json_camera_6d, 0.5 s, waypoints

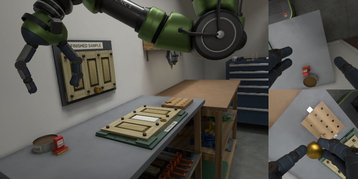R 232 -167 1121, 11 98 14, 27 11 -96, 20, tips 0 -19 145, 12 16 145, -12 20 147. L -184 -15 418, 9 98 19, -81 18 -56, 74, tips 0 46 146, 12 -45 147, -12 -45 146. Base. Camera 320, -9 -98 -19
{"right": {"position": [0.232, -0.167, 1.121], "rotation": [0.957, -0.142, 0.255, 0.271, 0.110, -0.956], "gripper": 0.020, "thumb": [0.000, -0.019, 0.145], "index": [0.012, 0.016, 0.145], "middle": [-0.012, 0.020, 0.147]}, "left": {"position": [-0.184, -0.015, 0.418], "rotation": [0.577, 0.106, -0.810, -0.812, 0.178, -0.556], "gripper": 0.074, "thumb": [0.000, 0.046, 0.146], "index": [0.012, -0.045, 0.147], "middle": [-0.012, -0.045, 0.146]}, "base": [0.000, 0.000, 0.000]}

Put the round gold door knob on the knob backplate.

{"right": {"position": [0.182, -0.063, 0.971], "rotation": [0.672, -0.204, 0.712, 0.728, 0.010, -0.685], "gripper": 0.005, "thumb": [0.000, -0.003, 0.139], "index": [0.012, 0.009, 0.143], "middle": [-0.012, 0.001, 0.139]}, "left": {"position": [-0.185, -0.016, 0.418], "rotation": [0.577, 0.107, -0.810, -0.812, 0.177, -0.556], "gripper": 0.074, "thumb": [0.000, 0.046, 0.146], "index": [0.012, -0.045, 0.147], "middle": [-0.012, -0.045, 0.147]}, "base": [0.000, 0.000, 0.000]}
